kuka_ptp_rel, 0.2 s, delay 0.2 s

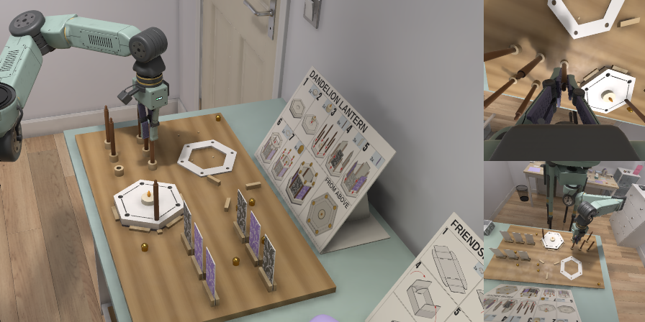R joints -55 103 72 122 69 98 110, 603 -57 133, 0 0 -100, 0 -100 0, 9. Torso joints 607. Base. Camera -122 -1272 1054, 53 62 -58, 78 -62 5

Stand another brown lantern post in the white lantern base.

PTP_REL {A1 0.38, A2 1.35, A3 -2.10, A4 -1.32, A5 -2.11, A6 1.38, A7 0.01}
GRIP(6.3)
